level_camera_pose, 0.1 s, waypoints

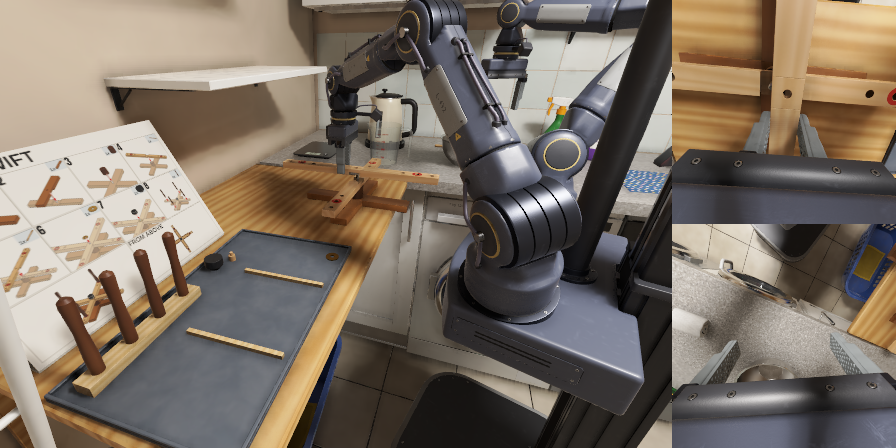R 455 145 1000, 0 100 0, -99 0 -15, 110. L 20 290 895, 0 100 0, -35 0 -94, 31. Base. Camera 401, 0 46 89, 100 1 0
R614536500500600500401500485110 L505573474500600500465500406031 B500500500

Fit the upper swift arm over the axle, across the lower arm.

L506574478500600500464500407000
